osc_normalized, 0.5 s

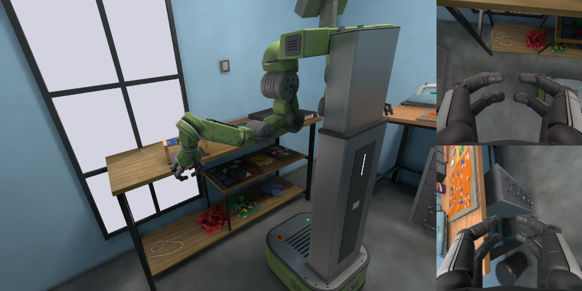R 53 -691 853, -52 -46 -72, 8 81 -58, 22, tips 18 -19 147, 18 19 146, -18 19 146, -18 -19 146. L 172 611 877, 43 4 -90, 8 -100 -1, 20, tips 18 21 130, 18 -15 130, -18 -15 130, -18 14 130. Base. Camera -543 818 1290, 82 -42 -38, -49 -86 -11

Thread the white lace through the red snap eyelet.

[0.000, 0.000, 0.000, 0.000, 0.000, 0.000, 0.64, 0.000, 0.000, 0.000, 0.000, 0.000, 0.000, 0.000, 0.000, 0.000, 0.000, 0.000, 0.000, -0.010, -0.003, -0.002, 0.000, 0.000, 0.000, 0.76, 0.000, -0.009, 0.016, 0.000, -0.048, 0.025, 0.000, -0.050, 0.026, 0.000, 0.050, 0.026, 0.000, 0.000, 0.000]
